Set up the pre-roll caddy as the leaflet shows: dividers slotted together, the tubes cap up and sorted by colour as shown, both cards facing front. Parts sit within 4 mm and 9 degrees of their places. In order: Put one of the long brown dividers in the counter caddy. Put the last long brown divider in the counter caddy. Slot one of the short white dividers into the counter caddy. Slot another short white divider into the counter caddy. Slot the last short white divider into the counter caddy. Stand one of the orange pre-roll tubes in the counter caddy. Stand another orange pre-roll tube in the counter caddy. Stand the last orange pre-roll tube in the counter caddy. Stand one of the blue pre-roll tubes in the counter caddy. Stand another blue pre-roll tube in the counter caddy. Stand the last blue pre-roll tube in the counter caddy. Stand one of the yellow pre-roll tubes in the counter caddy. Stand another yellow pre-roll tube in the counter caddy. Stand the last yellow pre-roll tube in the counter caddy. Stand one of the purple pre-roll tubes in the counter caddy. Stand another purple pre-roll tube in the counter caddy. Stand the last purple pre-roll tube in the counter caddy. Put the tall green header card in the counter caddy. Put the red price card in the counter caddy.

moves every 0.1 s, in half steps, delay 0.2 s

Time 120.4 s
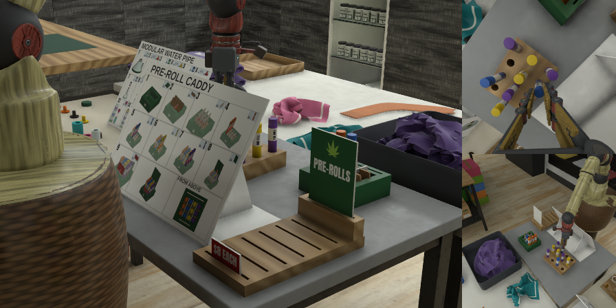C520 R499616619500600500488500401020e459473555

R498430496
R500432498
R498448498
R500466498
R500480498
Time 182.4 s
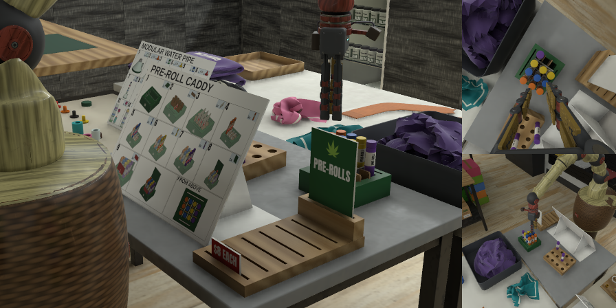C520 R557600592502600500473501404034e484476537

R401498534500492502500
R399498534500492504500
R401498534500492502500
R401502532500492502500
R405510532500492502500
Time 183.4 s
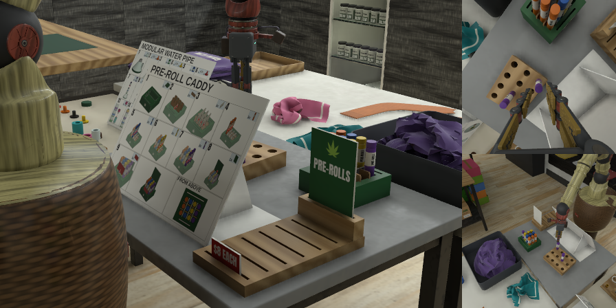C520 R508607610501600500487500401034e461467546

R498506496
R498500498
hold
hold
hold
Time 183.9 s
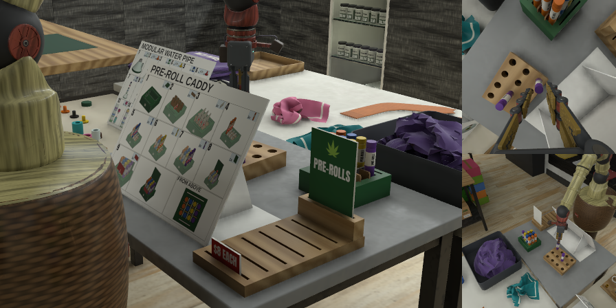C520 R508611610500600500488500401034e462470548

R500506498
R500514498
R498520496
R498518498502500500481
R498512498
hold
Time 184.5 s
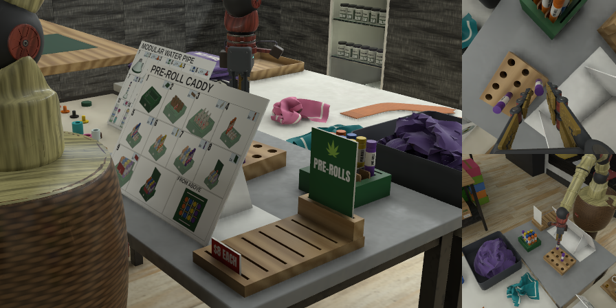C520 R508615610500600500488500401034e463472549

R500498496
hold
hold
hold
hold
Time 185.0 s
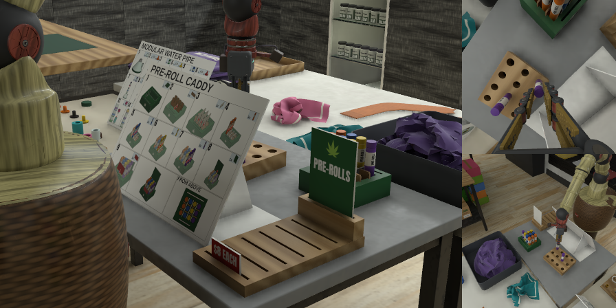C520 R508616610500600500488500401021e463473550

R498494498
R498482498500500500493
R498466498500500500504
R500444498
R498432496
R498434496
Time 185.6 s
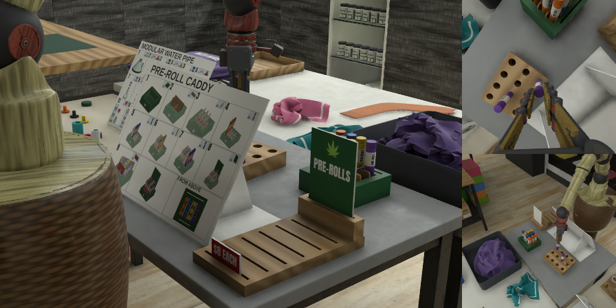C520 R508612610500600500488500401020e462471549

R498448496
R500464500
R502478500
hold
hold
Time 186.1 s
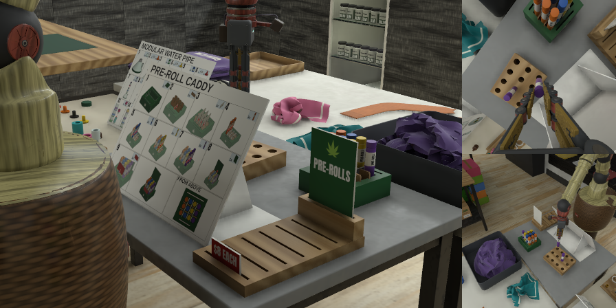C520 R508599610500600500488500401020e459464544

hold
R500482496
R508466492
R532448481500500498500
R557444467
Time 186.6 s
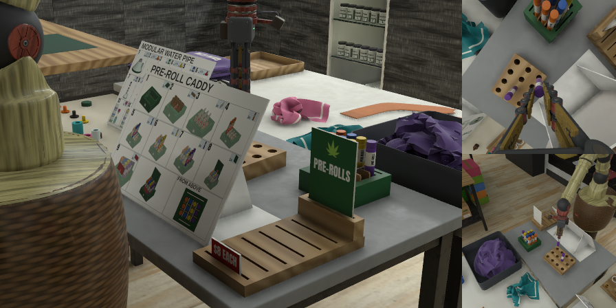C520 R508597610500600500488500401020e458464543

R579450458
R591462452
R595474450
R597478452
R595480450
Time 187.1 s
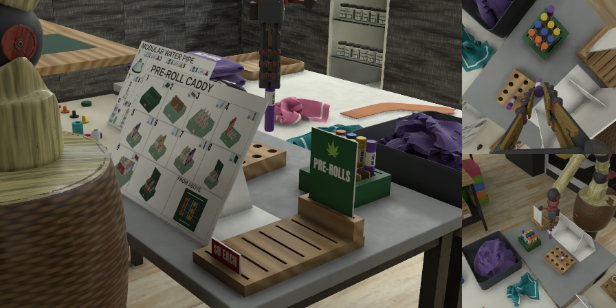C520 R527585601500600500488500401020e463461537

R595480448500500496500
R595480448
R595482448
R597490450
R593504452
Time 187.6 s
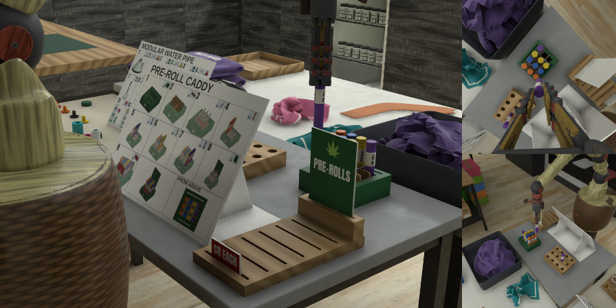C520 R552581588501600500488500401020e475464532

R571526462
R545544475500500496500
R518564486
R502574494
R496564498
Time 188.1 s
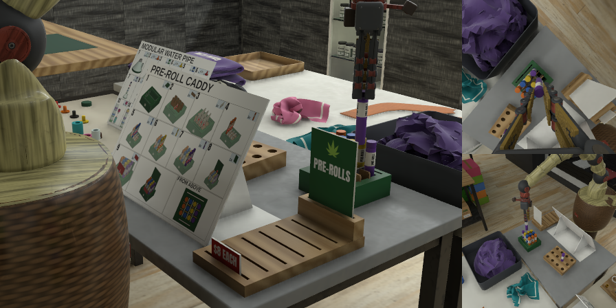C520 R571588579501600500488500401020e487473529

R496542498500500498500
R498520496
R498506496
hold
R498498498
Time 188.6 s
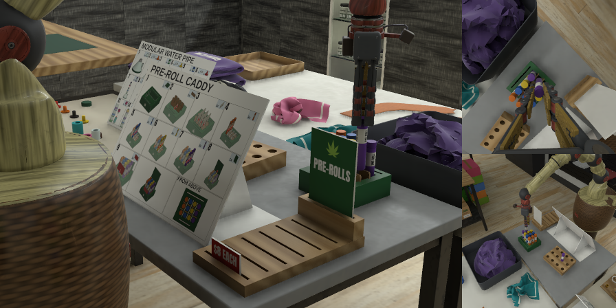C520 R571600579502600500488500401020e491479531

hold
hold
hold
hold
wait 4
R500500500
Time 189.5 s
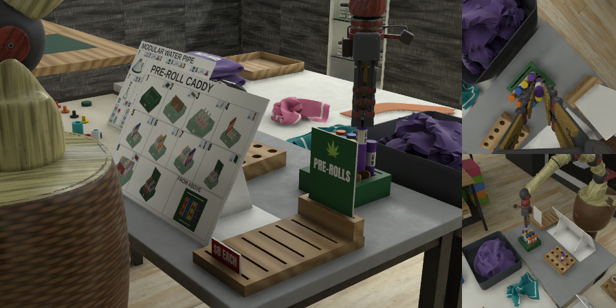C520 R571601579502600500488500401020e491479532

R500504500
R500510500
R498516498
R500528496
R502538496
R502536496
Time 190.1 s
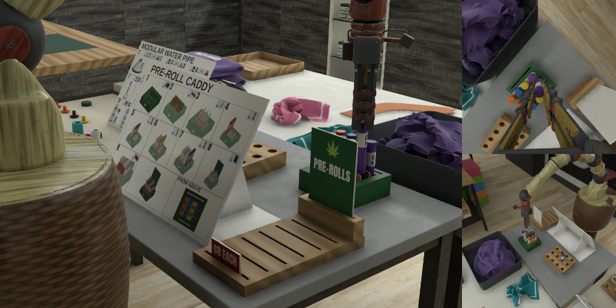C520 R572603580502600500488500401020e492481532

R500526496
R498516496
R498512496
R498512498
R498512498
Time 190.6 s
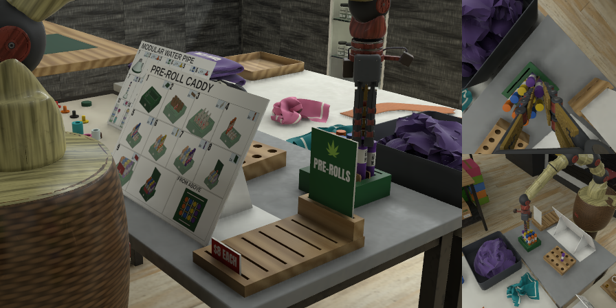C520 R572612580502600500488500401020e494485533

R500508498
hold
hold
hold
R498496496500500500515
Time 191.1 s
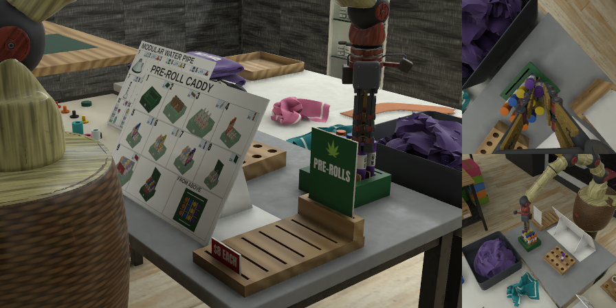C520 R572615580502600500488500401020e495487534

R498496496500500500507
hold
R498496498
hold
hold
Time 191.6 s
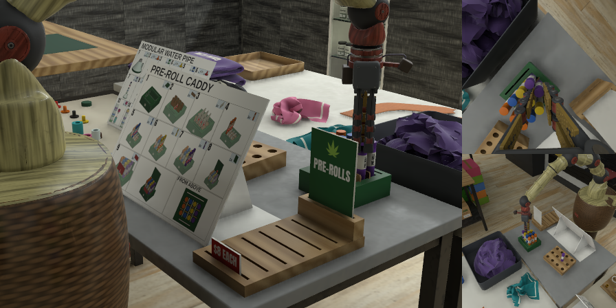C520 R572615580502600500488500401025e495487534

hold
hold
R498482496
R498466498500500500507
R488450506
R474444517
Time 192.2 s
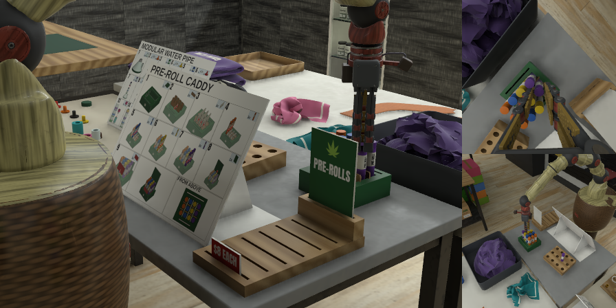C520 R572613580502600500488500401027e495487534

R449452537
R429464556
R415480564500500502500
R414488566
R415494564
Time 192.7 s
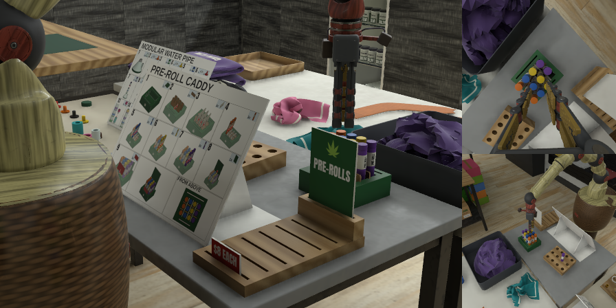C520 R560603589503600500488500401034e487478536

R414496566
R414494566
R414494566
R414494566502502502500
R415494564
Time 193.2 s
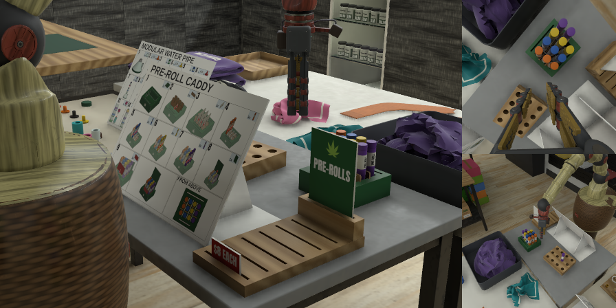C520 R538602607502600499488500401034e475474544

R415494564500500504500
R414494566
R414500566
R417504564
R425518556
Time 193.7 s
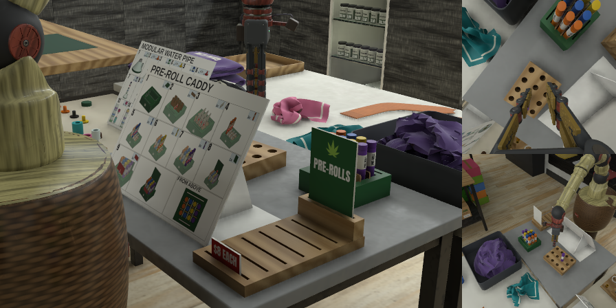C520 R515601626501600499488499401034e465474553

R439530545
R463536523502500502500
R488530508
R498518498
R500506496
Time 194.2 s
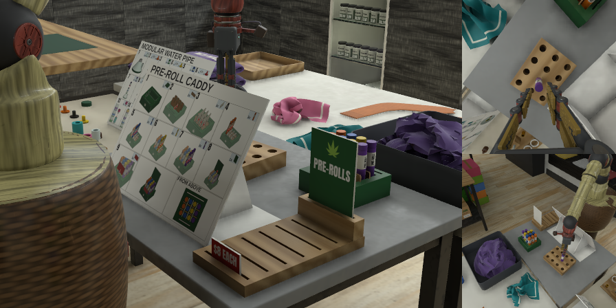C520 R500609638500600499488499401034e458479561

R498500496
hold
hold
hold
hold
R500504496
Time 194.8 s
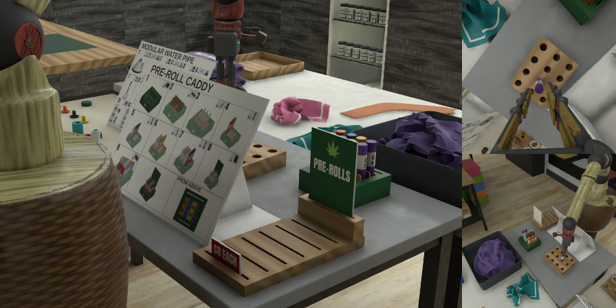C520 R500611638500600500488500401034e458480562

R498512496
R498518496
R498518498500500500481
R498512496
R498504496
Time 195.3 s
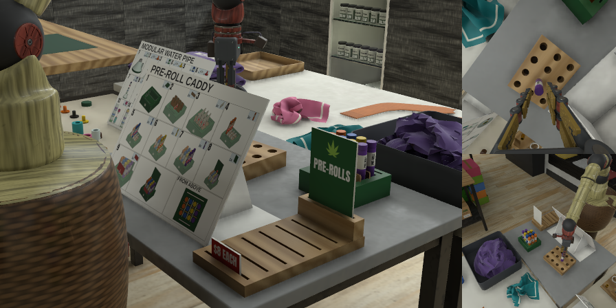C520 R500614638500600500488500401034e459482563

hold
hold
hold
R500496498
R500496498502500500493
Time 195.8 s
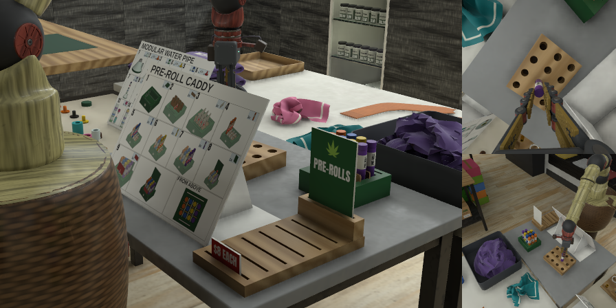C520 R500616637500600500488500401021e459483564

R500494498502500500504
R498482496
R498466496
R498444498
R498432498
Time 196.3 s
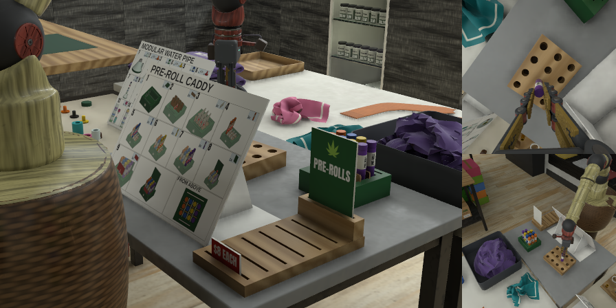C520 R500614638500600500488500401020e459482563

R500432498
R498448496
R500464498
R500480498
hold
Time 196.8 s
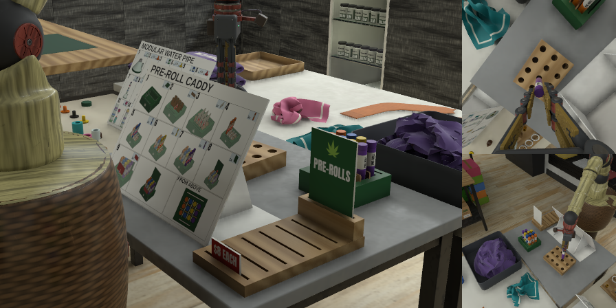C520 R500600638500600501488501401020e457475559

hold
R498496496
hold
R498492496
R500482496
R502464494
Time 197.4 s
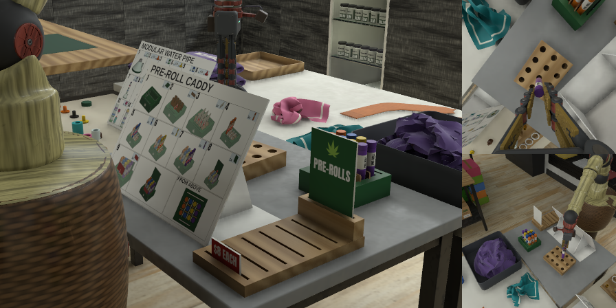C520 R500598638500600500488500401020e456474558

R514440480
R531424465
R553430447
R570448434
R576472426498500500500
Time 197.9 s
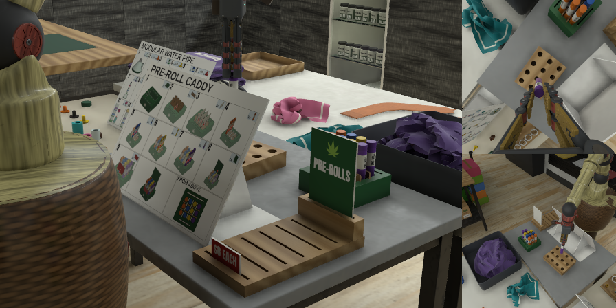C520 R503588634500600501488501401020e456468553

R578484424
R578490422
R578488422
R578490420
R578490420
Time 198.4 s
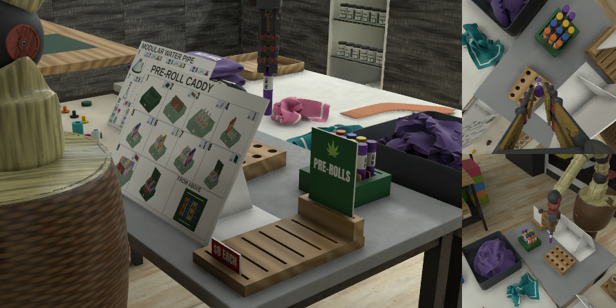C520 R525581614500600500488500401020e463464543

R580492420
R580492422
R578492422
R578492422
R578500422
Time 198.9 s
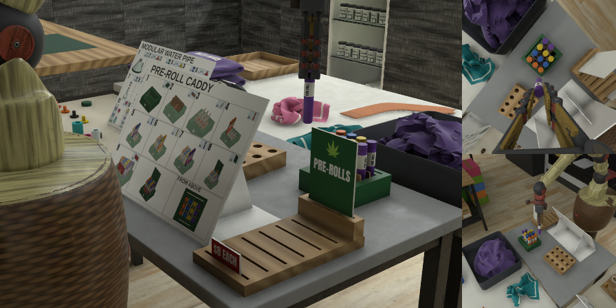C520 R545579596499600500488500401020e472464534

R574512426
R557532441
R539550459
R516570478
R502576492
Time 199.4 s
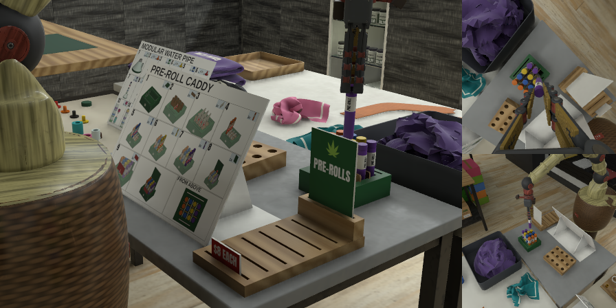C520 R565584576499600500488500401020e483468527

R494564498
R496540500
R498520498
R498508496
hold
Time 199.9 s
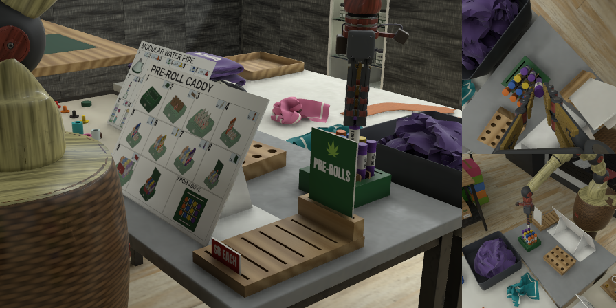C520 R567600575500600500488500401020e488475529

hold
hold
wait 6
R498500500
R498506502500500502500
R498512502
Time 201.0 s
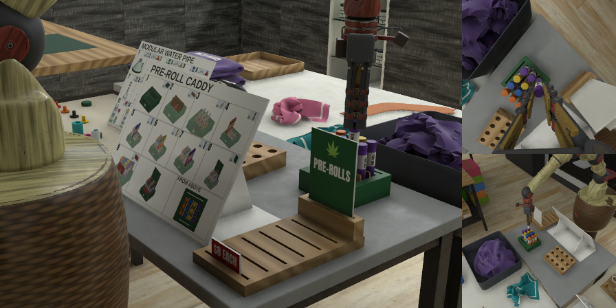C520 R567600575500600500488500401020e489476529

R500518500
R500530498
R498536496
R498534496
R498524496
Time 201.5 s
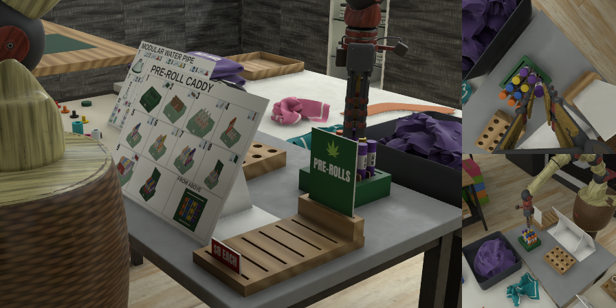C520 R567607576499600499488499401020e491479530

R498518496
R498514498
R498514498
R498512498
R498508496
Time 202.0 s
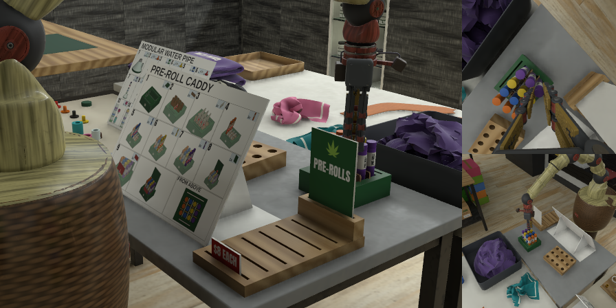C520 R567613576499600500488500401020e493483531

hold
hold
R498498496500500500514
R498498498498500500507
hold
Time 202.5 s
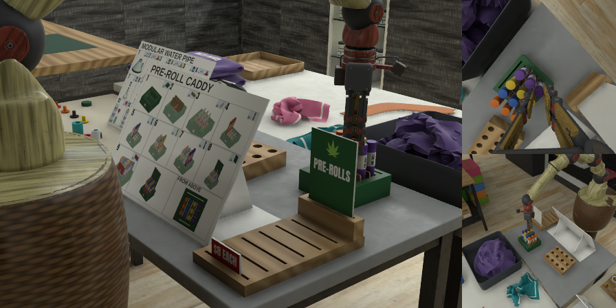C520 R567615576499600500488500401020e493484532

hold
hold
hold
hold
hold
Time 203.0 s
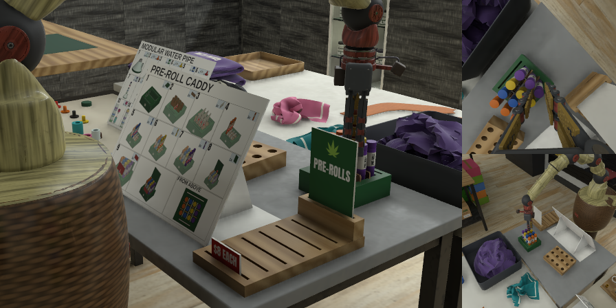C520 R566615576499600499488499401027e493484532

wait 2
R500482496
R498468496502502500497
R496452488502512500500
R490444478500524500500
R483438458500532500507
R473440439500534500500
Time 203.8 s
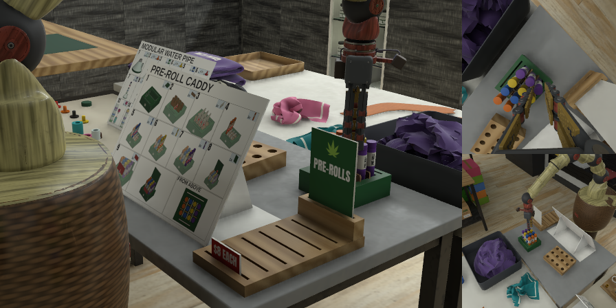C520 R566612575499600500486500401027e492481531

R468442425500534500500
R466446419500534500500
R468450417498534500500
R468454419498534502500
R468458421498534502500
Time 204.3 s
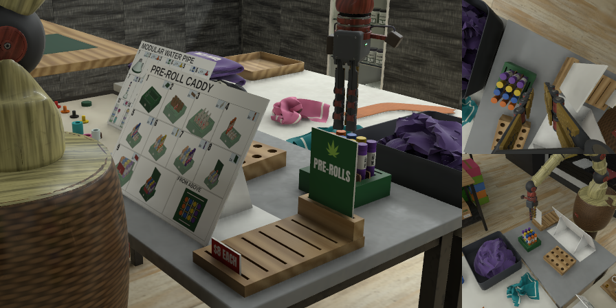C520 R560596560500600501455501410024e482466520

R468464421500536502500
R472478431500536502500
R479494450498534502500
R489512472498524500500
R496520490498514500500
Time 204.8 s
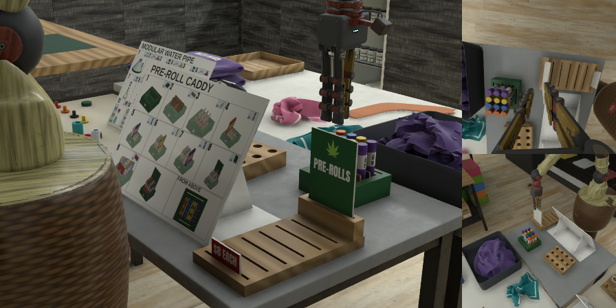C520 R552587541500600501432501427024e472456508

R498516498
R498506498
hold
hold
Re520496508
